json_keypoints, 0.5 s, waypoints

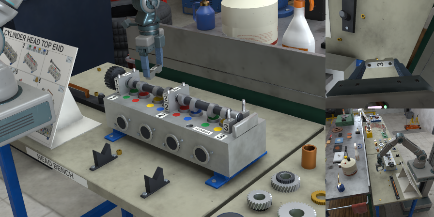R 574 -90 118, 1 0 -100, 95 31 0, 80. Base. Camera -469 -1262 712, 61 67 -43, 71 -70 -9
{"arm": {"points": [572.9, -89.8, 237.9, 525.7, -105.5, 117.7, 621.3, -74.9, 118.1]}, "base": [0.0, 0.0, 0.000]}

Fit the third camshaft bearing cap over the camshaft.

{"arm": {"points": [534.3, -205.2, 286.5, 509.6, -244.8, 166.5, 560.0, -166.0, 166.6]}}
